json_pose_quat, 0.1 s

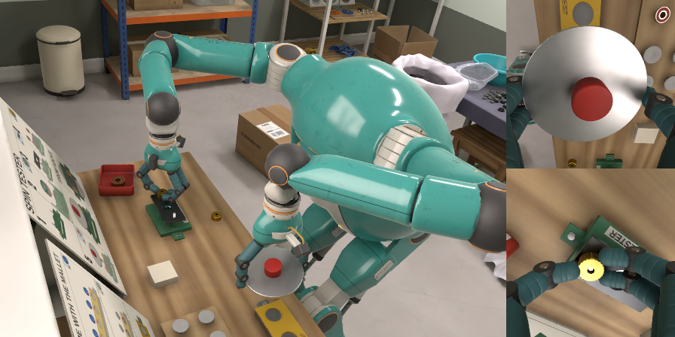R 485 -111 43, 1 0 -100, -62 78 -1, 16, tips 0 -18 129, 12 15 130, -12 15 131. L 414 273 128, 0 0 -100, 100 0 0, 93, tips 0 58 145, 12 -54 147, -12 -51 147. Base. Camera 804 803 797, -43 -70 -56, -88 46 10
{"right": {"position": [0.485, -0.111, 0.043], "rotation": [0.003, -0.330, 0.944, -0.002], "gripper": 0.016, "thumb": [0.000, -0.018, 0.129], "index": [0.012, 0.015, 0.130], "middle": [-0.012, 0.015, 0.131]}, "left": {"position": [0.414, 0.273, 0.128], "rotation": [0.001, -0.708, -0.706, -0.002], "gripper": 0.093, "thumb": [0.000, 0.058, 0.145], "index": [0.012, -0.054, 0.147], "middle": [-0.012, -0.051, 0.147]}, "base": [0.000, 0.000, 0.000]}

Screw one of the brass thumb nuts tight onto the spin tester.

{"right": {"position": [0.484, -0.112, 0.042], "rotation": [0.004, -0.070, 0.998, -0.001], "gripper": 0.001, "thumb": [0.000, -0.009, 0.125], "index": [0.012, 0.007, 0.126], "middle": [-0.012, 0.007, 0.127]}, "left": {"gripper": 0.078, "thumb": [0.000, 0.041, 0.146], "index": [0.012, -0.039, 0.148], "middle": [-0.012, -0.044, 0.148]}}
